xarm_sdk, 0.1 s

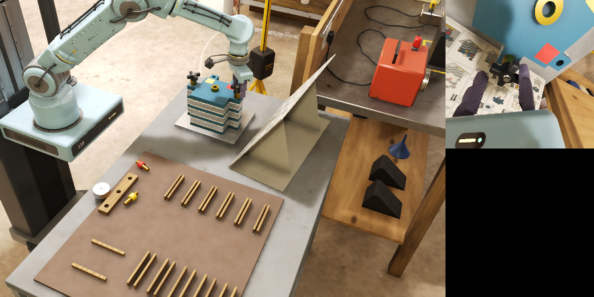R 612 257 180, 0 0 -100, -71 71 0, 50. Base. Camera 1027 -869 962, -28 69 -66, 91 40 4
arm.set_servo_cartesian([611.8, 256.5, 180.0, 180.0, -0.1, -135.0])
arm.set_gripper_position(594)
base.move(0.0, 0.0, 0.0)

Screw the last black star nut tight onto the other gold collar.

arm.set_servo_cartesian([611.9, 256.3, 180.1, 180.0, -0.1, -135.0])
arm.set_gripper_position(121)
